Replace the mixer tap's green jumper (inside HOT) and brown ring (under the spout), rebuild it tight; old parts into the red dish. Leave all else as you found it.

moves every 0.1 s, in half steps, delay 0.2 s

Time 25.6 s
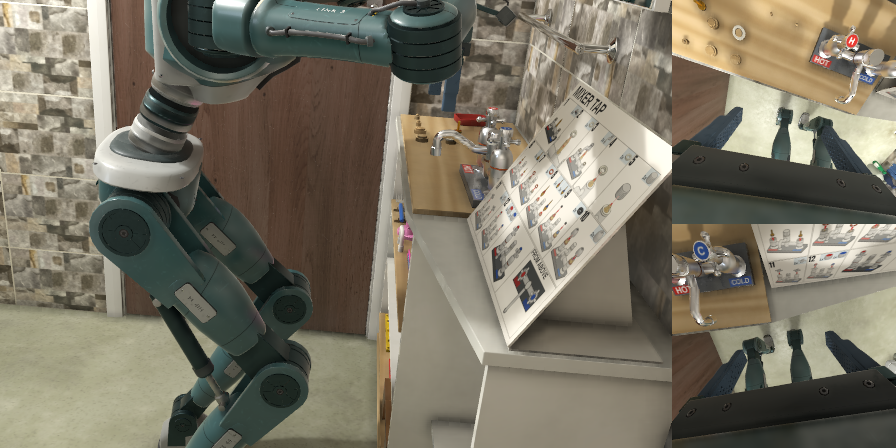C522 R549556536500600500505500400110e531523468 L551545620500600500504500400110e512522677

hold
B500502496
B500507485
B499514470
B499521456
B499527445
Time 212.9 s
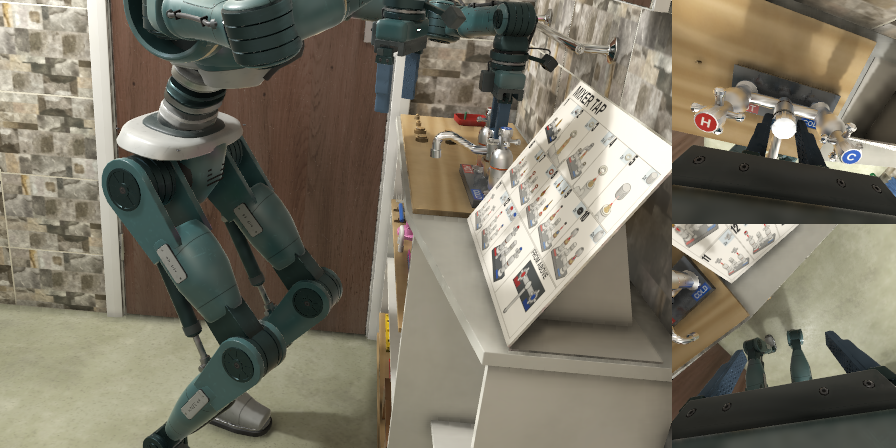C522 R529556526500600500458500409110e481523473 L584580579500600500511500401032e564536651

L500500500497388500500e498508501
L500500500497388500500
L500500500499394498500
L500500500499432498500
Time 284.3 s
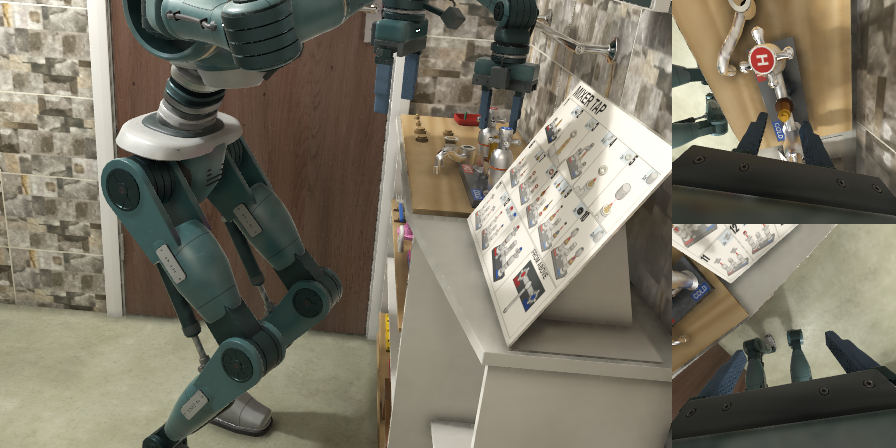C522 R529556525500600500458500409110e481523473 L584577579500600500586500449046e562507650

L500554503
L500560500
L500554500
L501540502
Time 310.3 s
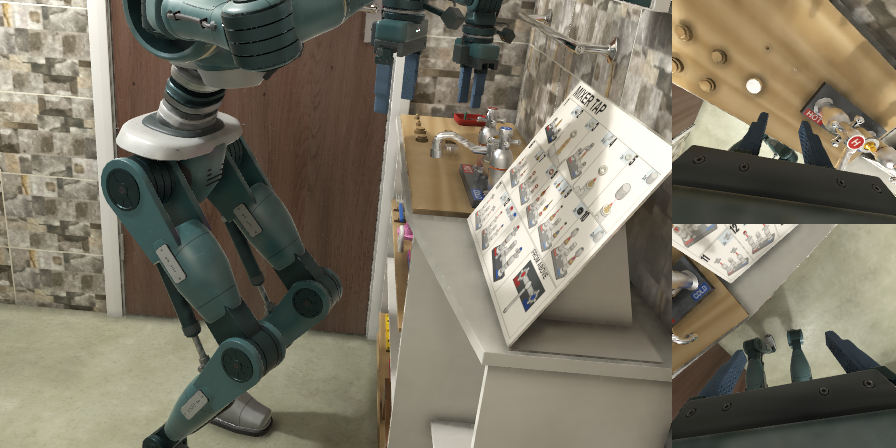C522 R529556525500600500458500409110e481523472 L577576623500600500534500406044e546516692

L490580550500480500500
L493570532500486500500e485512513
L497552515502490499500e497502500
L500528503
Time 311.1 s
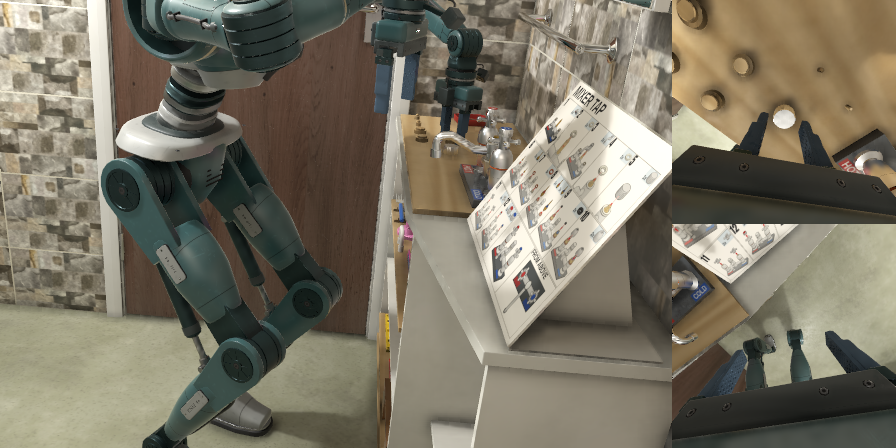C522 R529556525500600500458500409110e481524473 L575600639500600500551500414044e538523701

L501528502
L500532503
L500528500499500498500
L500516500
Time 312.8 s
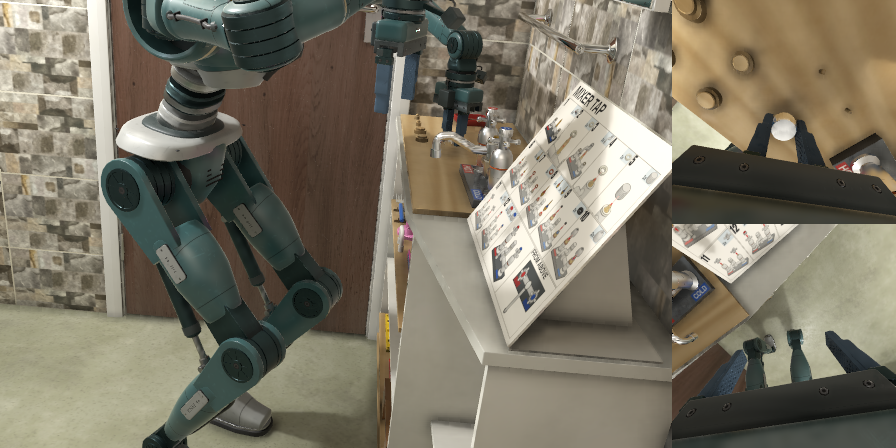C522 R529556525500600500458500409110e481524473 L575599638500600500556499417031e538524701

L509410445501482502500e533464467
L512420430501482502500
L514430420500480500500
L514442412500480500500
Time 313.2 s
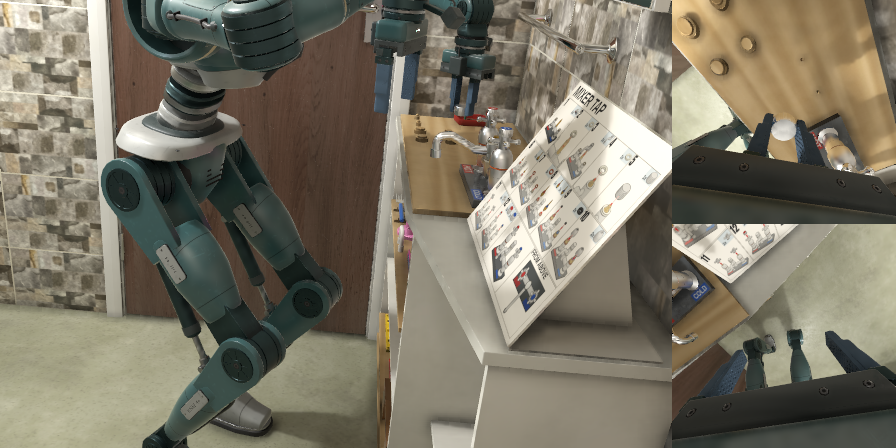C522 R529556525500600500458500409110e481524473 L577579629500600500568500426031e541519697

L516452408500480500500
L517464402499480498500
L517474399499480498500e540474411
L517488396497482500500e535476405
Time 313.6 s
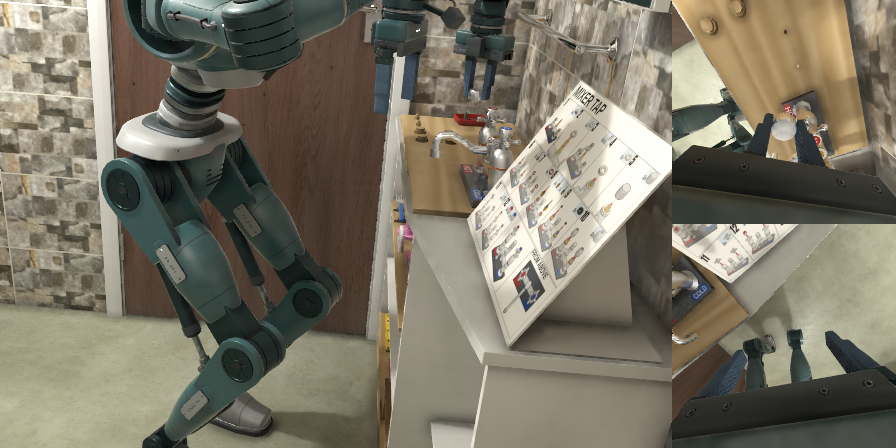C522 R529556525500600500458500409110e481524473 L579568609500600501578501437031e552511682

L517502399498482501500
L515522409500480500500
L513540426499480498500
L508550457499486498500
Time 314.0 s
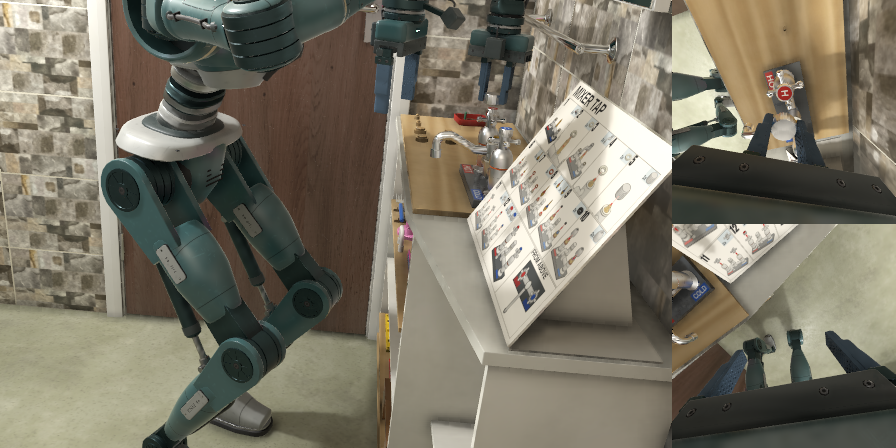C522 R529556525500600500458500409110e481524473 L583566588499600500586501449031e560507662

L506548482499490498500
L503530497
hold
hold
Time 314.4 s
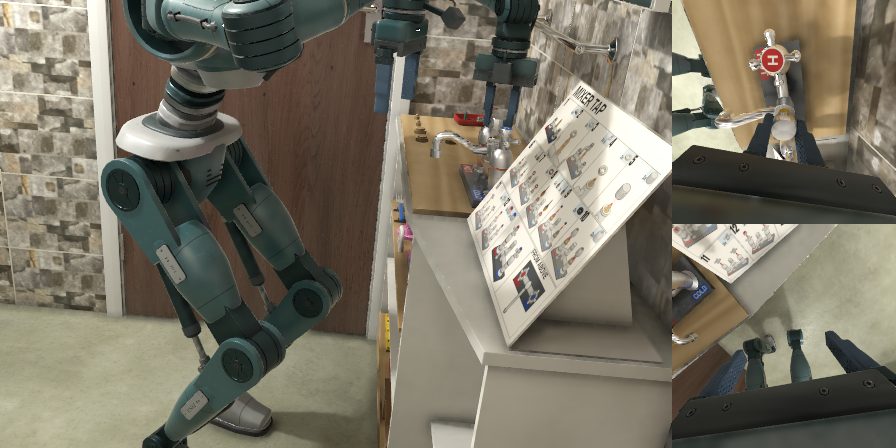C522 R529556525500600500458500409110e481524473 L584576579500600500591500458031e563510651

hold
L500500500
L500504500
L500508500
L500510500
L500508500
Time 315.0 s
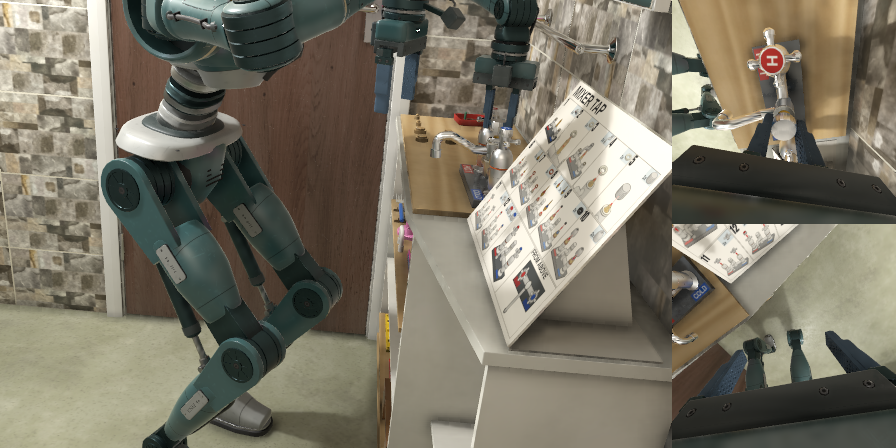C522 R529556525500600500458500409110e481524473 L584576580500600500591500458031e563511651

L500508500
L500508500
L500510500
L500508500
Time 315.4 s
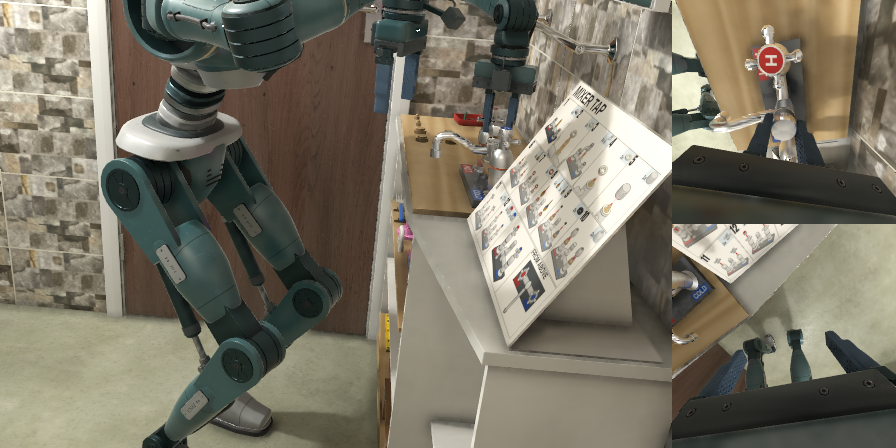C522 R529556525500600500458500409110e481524473 L584578580500600500591500458031e563512651

hold
hold
L500502500500544500500e500498500
L500502500500588500500
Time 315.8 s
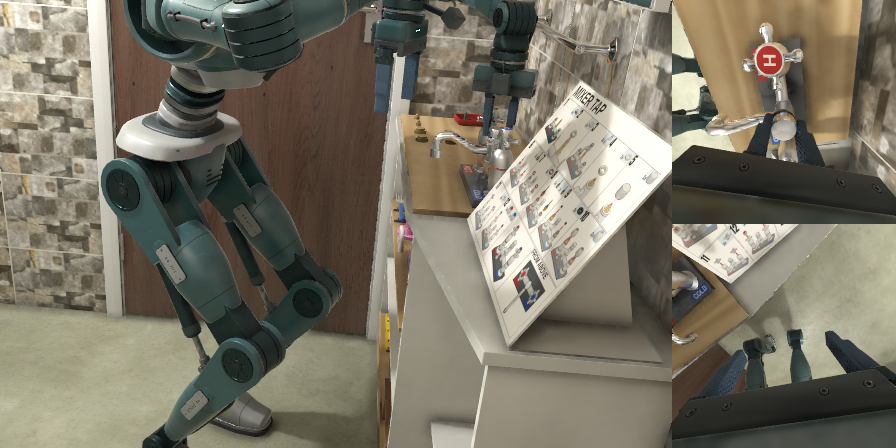C522 R529556525500600500458500409110e481524473 L584580580500600500591500458031e563513651

L498502501500606500500
L498502501500606500500e502508499
L498502501500608500500
L498502501502608499500
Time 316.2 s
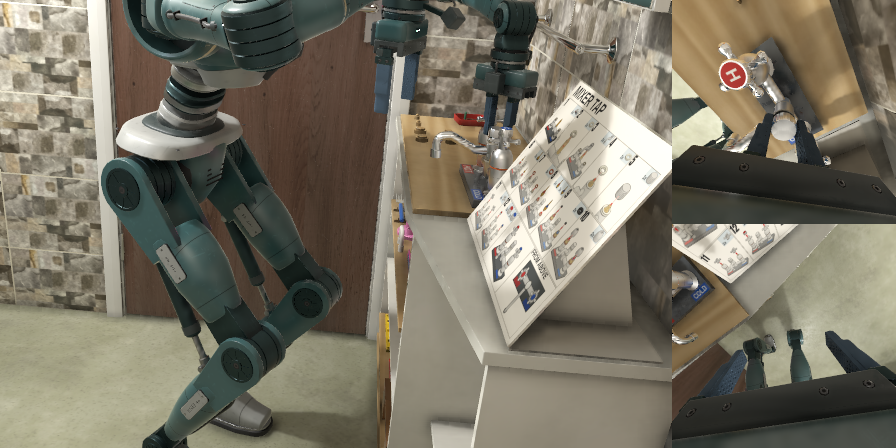C522 R529556525500600500458500409110e481523472 L585580579500600500559500419031e563514651

L498502501502608499500e500504503
L498502501502610499500
L497500503502608499500
L497500503502608499500e500502503
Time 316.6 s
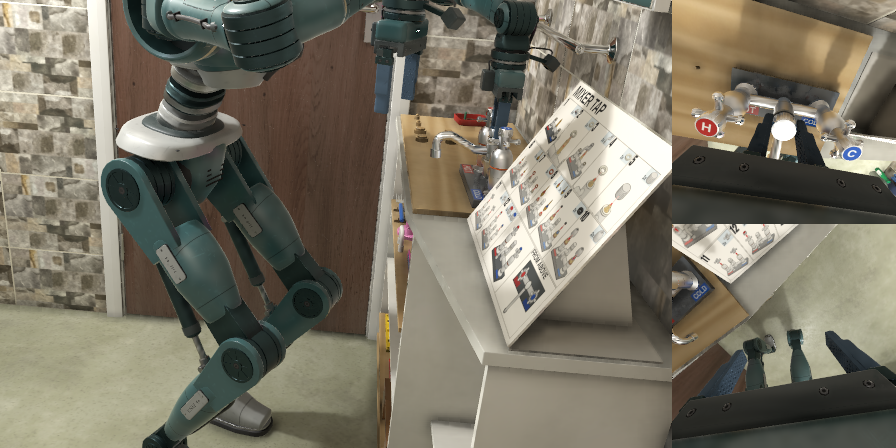C522 R529556525500600500458500409110e481524473 L585580579500600499484499401031e563515651

L498500504502608499500
L498500504502608499500
L498500504502608499500e500502503
L498500504500608497500
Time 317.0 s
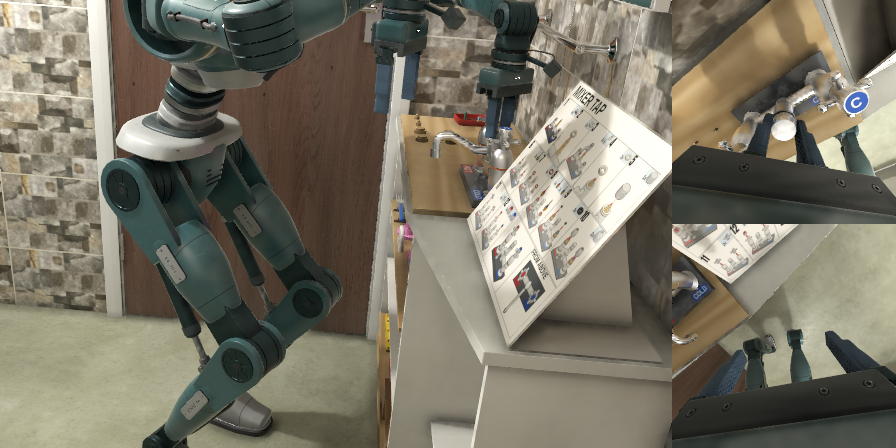C522 R529556525500600500458500409110e481524473 L584580579500600499418499443031e563516651

L501500504500608497500
L501500504500608497500
L501500504500608497500e500500503
L501500504500606497500
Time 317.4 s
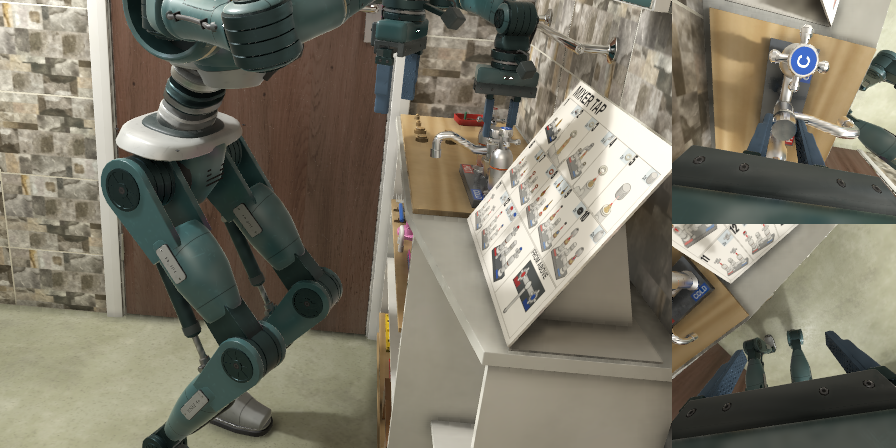C522 R529556525500600500458500409110e481524473 L584580579499600499402499518031e564518652

L501500504500606497500
L501500504500600497500e500502503
L503500503500564497500
hold
